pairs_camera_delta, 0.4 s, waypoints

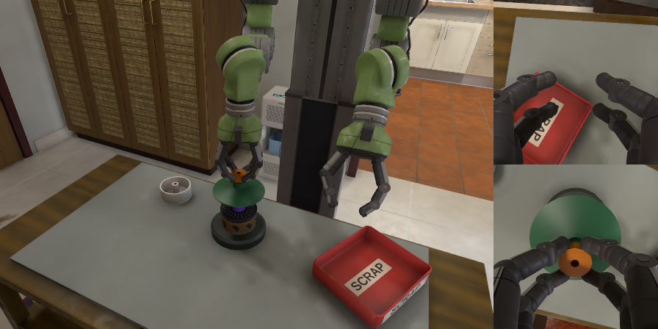R -17 19 769, -2 85 53, 100 5 -3, 9, tips 19 -13 146, 18 12 145, -18 13 145, -18 -15 146. L 186 73 610, -24 97 -1, -92 -22 32, 39, tips 18 27 146, 18 -27 147, -18 -27 147, -18 27 147. Base. Camera 1467, 2 -84 -54

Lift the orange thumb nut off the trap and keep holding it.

R: position x=+0 y=-1 z=+0 rotation rx=+1.4 ry=-44.6 rz=-28.5 grip=-9 thumb thumb_x=+0 thumb_y=+8 thumb_z=-3 index index_x=+0 index_y=-13 index_z=-6 middle middle_x=+0 middle_y=-13 middle_z=-5 ring ring_x=+0 ring_y=+14 ring_z=-6 | L: position x=+0 y=+0 z=+0 grip=+1 thumb thumb_x=+0 thumb_y=+0 thumb_z=+0 index index_x=+0 index_y=+0 index_z=+0 middle middle_x=+0 middle_y=+0 middle_z=+0 ring ring_x=+0 ring_y=+0 ring_z=+0 | base forward=+0 left=+0 turn_left=+0.0
